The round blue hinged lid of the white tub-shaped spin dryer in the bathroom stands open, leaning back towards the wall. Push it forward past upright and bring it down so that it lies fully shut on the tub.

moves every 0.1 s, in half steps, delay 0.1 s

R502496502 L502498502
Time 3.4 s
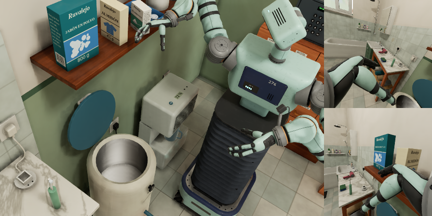C548 R513672484481566428404472500081t513490603i518589604m503590605e567660586 L588697401431555548556497583081t513510603i518411604m503411605e692714386

E490493
E465478
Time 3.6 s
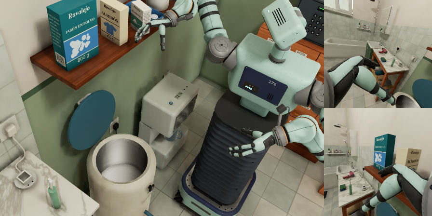C548 R513671484481566428404472500081t513490603i518589604m503590605e567660586 L588697401431555548556497583081t513510603i518411604m503411605e692714386

E435458
E413445
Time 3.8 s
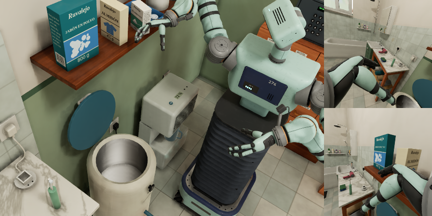C548 R513671484481566428404472500081t513490603i518589604m503590605e567660586 L588697401431555548556497583081t513510603i518411604m503411605e692714386

E412444
E432457
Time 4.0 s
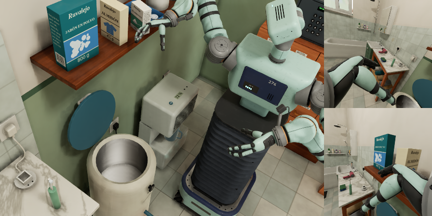C548 R513671484481566428404472500081t513490603i518589604m503590605e567660586 L588697401431555548556497583081t513510603i518411604m503411605e692714386

hold
hold
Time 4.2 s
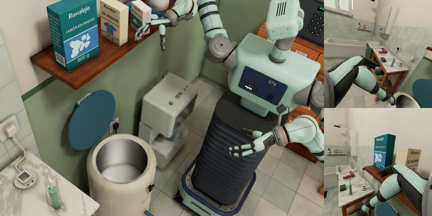C548 R513671484481566428404472500081t513490603i518589604m503590605e567660586 L588697401431555548556497583081t513510603i518411604m503411605e692714386

hold
R503498501 L503496501
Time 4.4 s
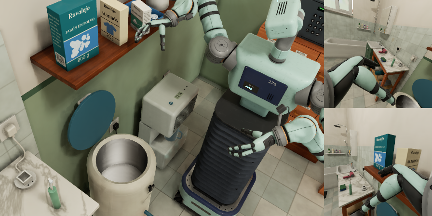C548 R513671484481566428404472500081t513490603i518589604m503590605e567660586 L588697401431555548556497583081t513510603i518411604m503411605e692714386

hold
hold
hold
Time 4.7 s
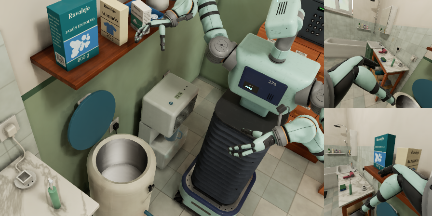C548 R513672484481566428404472500081t513490603i518589604m503590605e567660586 L588697401431555548556497583081t513510603i518411604m503411605e692714386

R545470483515510505500e476482477
R585442465527518509500e458458445
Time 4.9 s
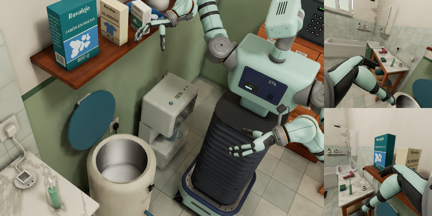C548 R516669483478569431404471502081t513490603i518589604m503590605e565659584 L588697401431555548556497583081t513510603i518411604m503411605e692714386

R591430446531504509500e446454426
R581426431529480508500e448458419 L506498498
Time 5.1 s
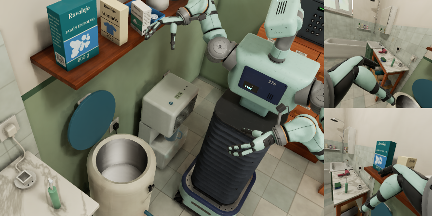C548 R524664479472574439405468503081t513490603i518589604m503590605e563656581 L588697401431555548556497583081t513510603i518411604m503411605e692714386

R571428424523462509500e454470425
R565432424515450511500e473476440
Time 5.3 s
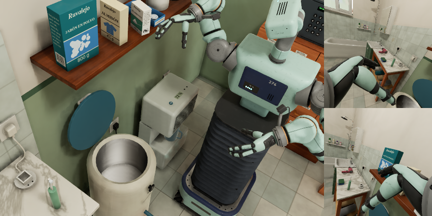C548 R534655469477581446408465486081t513490603i518589604m503590605e556648568 L588697400431555548556497583081t513510603i518411604m503411605e692714386

R565436424506444515500e477484447
R569438422499442520500e483484451
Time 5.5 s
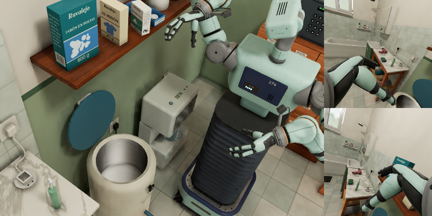C548 R539650462483582446412462471081t513490603i518589604m503590605e555647565 L588697401431555548556497583081t513510603i518411604m503411605e692714386

R569442422496442523500e492484456
R570444424493442526500
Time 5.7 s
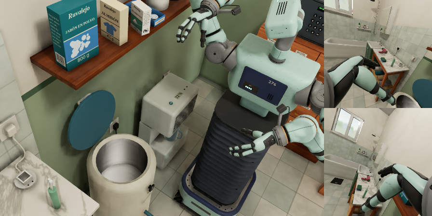C548 R547643453488581443424456453081t513490603i518589604m503590605e554645559 L588697401431555548556497583081t513510603i518411604m503411605e692714386

R567448429487440528500
R565450435485440527500
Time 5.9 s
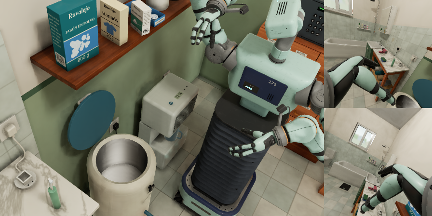C548 R554638445493579439440448439081t513490603i518589604m503590605e554643554 L588697401431555548556497583081t513510603i518411604m503411605e692714386

R564454443483444528500
R561458451483446528500
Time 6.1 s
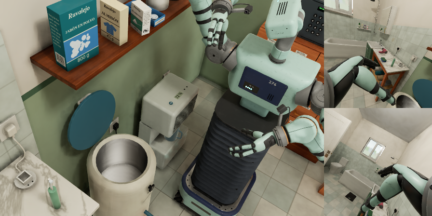C548 R561632437498576435461440431081t513490603i518589604m503590605e553642550 L588697401431555548556497583081t513510603i518411604m503411605e692714386

R559462458482448526500
R555464464483452523500
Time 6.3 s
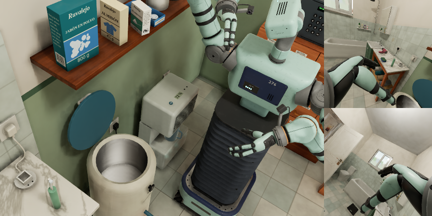C548 R570627430505571430486431429081t513490603i518589604m503590605e551642543 L588697401431555548556497583081t513510603i518411604m503411605e692714386

R551466470485458523500
R544468475488462519500
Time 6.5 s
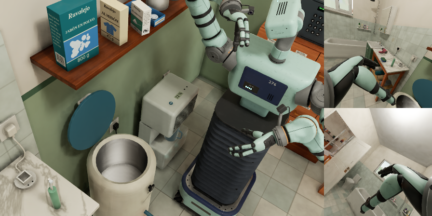C548 R574625428509569429500428430081t513490603i518589604m503590605e550642540 L588697401431555548556497583081t513510603i518411604m503411605e692714386

R528478485492474514500
R511490494
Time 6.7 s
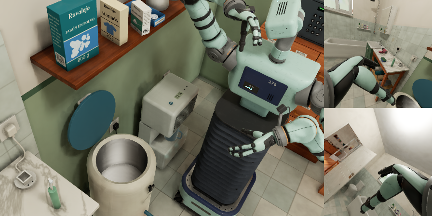C548 R579621424514568428515426434081t513490603i518589604m503590605e548643533 L588697401431555548556497583081t513510603i518411604m503411605e692714386

hold
hold
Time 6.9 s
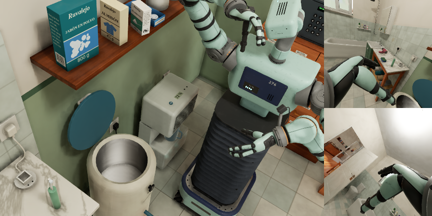C548 R579621424514567427516426434081t513490603i518589604m503590605e548643532 L588697401431555548556497583081t513510603i518411604m503411605e692714386

hold
hold
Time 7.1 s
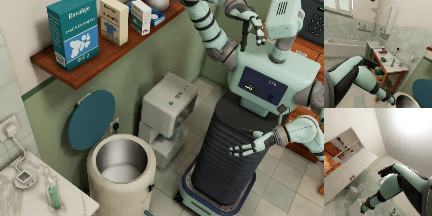C548 R579621424514567427516426435081t513490603i518589604m503590605e548643532 L588697401431555548556497583081t513510603i518411604m503411605e693714386

R503496501
R503496503
hold
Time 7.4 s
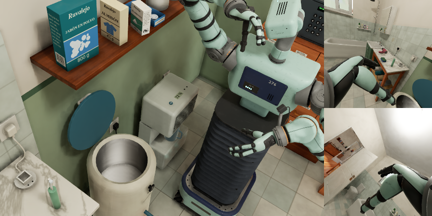C548 R579621424514567427516426435081t513490603i518589604m503590605e548643532 L588697401431555548556497583081t513510603i518411604m503411605e692714386

hold
hold
R501502502 L501504502
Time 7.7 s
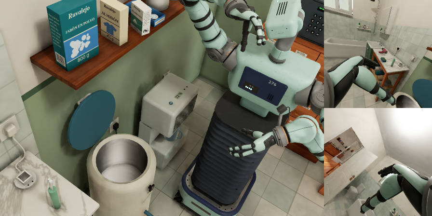C548 R579621424514567427516426435081t513490603i518589604m503590605e548643532 L588697401431555548556497583081t513510603i518411604m503411605e692714386

R499516498e497516493 L500516500e509502495
R499530498e496532491 L499530498e513506489
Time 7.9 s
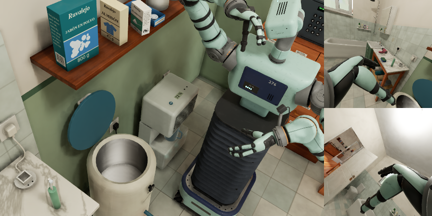C548 R579622424514567427516426435081t513490603i518589604m503590605e547644532 L588698401431555548556497583081t513510603i518411604m503411605e693714386

R499542498502500499500e495542493 L499542498e510518486
R499548496e494544496 L499548498502500499500e508526486
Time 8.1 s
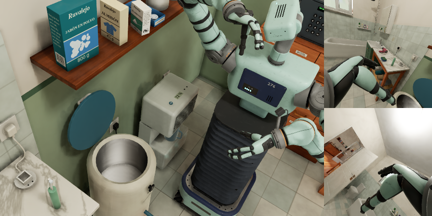C548 R579625424514567427516426435081t513490603i518589604m503590605e547647532 L588702401431555548556497583081t513510603i518411604m503411605e694715385

R500548500e492546497 L500550500e506532487
R501542504e492546495 L501540504e501532487
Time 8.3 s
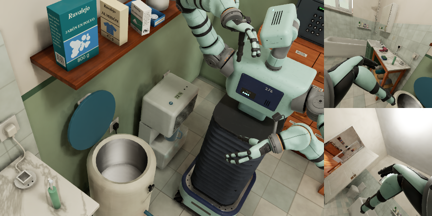C548 R578631423515568428515426434081t513490603i518589604m503590605e546651532 L588708400432554549556496583081t513510603i518411604m503411605e695718383

R501538504e493546492 L501536504e499532487
R501540504e493546492 L501540504e499534487
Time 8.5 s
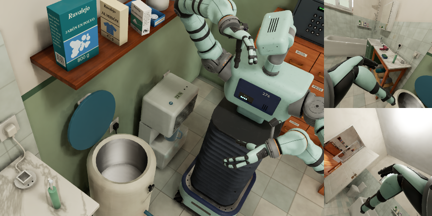C548 R578638423515568428515426434081t513490603i518589604m503590605e545659531 L587714400432554549556496583081t513510603i518411604m503411605e696723381

R501540502e490546491 L501540502e499534485
R503536501e492546490 L501536502e497534486
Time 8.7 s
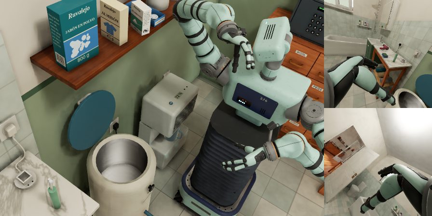C548 R578642423515568428515426434081t513490603i518589604m503590605e545662531 L588718400432554549556496583081t513510603i518411604m503411605e696725380

R503534503e492546490 L501534502e497534486
R502536506e492546490 L503536501e499534485
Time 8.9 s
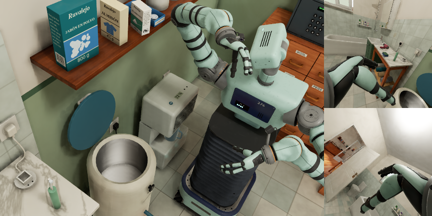C548 R578646423515568428515426434081t513490603i518589604m503590605e544667530 L587723400432554549556496583081t513510603i518411604m503411605e696729379

R502536506e492548490 L501534504e499532485
R504536505e491548488 L502534506e496532484
